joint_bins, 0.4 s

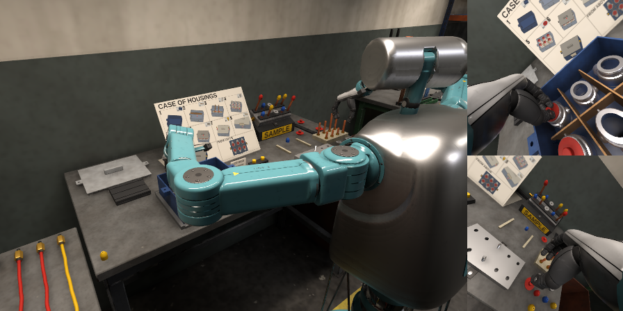R joints 142 72 -119 128 76 -70 57, 475 -301 1032, -1 0 -100, 100 0 -1, 45, tips 15 16 124, 21 77 126, 4 76 125. L joints 98 75 -88 98 73 -56 28, 560 429 941, 0 -1 -100, -100 -1 0, 5, tips 15 -35 125, 21 -54 126, 5 -55 126. Torso joints 246. Base. Camera -224 725 1463, 73 -49 -47, -56 -83 0

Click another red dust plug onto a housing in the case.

125 134 128 124 132 136 106 70 128 135 128 128 121 128 128 123 128 128 127 128 130 120 125 142 0 128 128 128 128 128 128 128 128 128 128 128 128 128
